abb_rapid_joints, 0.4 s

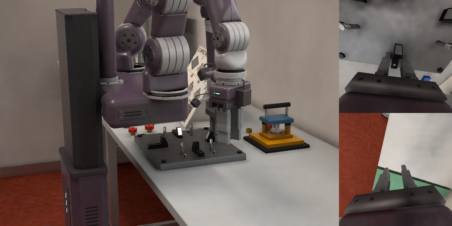R joints 80 11 12 126 0 30 -19, 113 -477 229, 0 0 -100, 87 49 0, 33. L joints -19 29 45 103 2 3 16, 334 94 37, 0 0 -100, 2 100 0, 31. Torso joints 807. Base. Camera -387 -1534 592, 31 92 -26, 95 -32 -1
T_ROB_R: MoveAbsJ [79.7,10.6,12.5,126.4,0.0,30.3,-19.2], vmax, fine, tool0;
T_ROB_R: g_MoveTo 33.4;
T_ROB_L: MoveAbsJ [-18.8,29.4,44.7,102.7,1.9,3.3,15.8], vmax, fine, tool0;
T_ROB_L: g_MoveTo 30.7;
Set_torso [807.2];
Set_base [0.0,0.0,0.0];

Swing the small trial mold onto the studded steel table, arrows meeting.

T_ROB_R: MoveAbsJ [79.7,10.6,12.5,126.4,0.0,30.3,-19.3], vmax, fine, tool0;
T_ROB_R: g_MoveTo 33.5;
T_ROB_L: MoveAbsJ [-18.6,28.0,44.3,103.8,1.6,4.0,16.0], vmax, fine, tool0;
Set_base [0.2,-0.2,0.0];
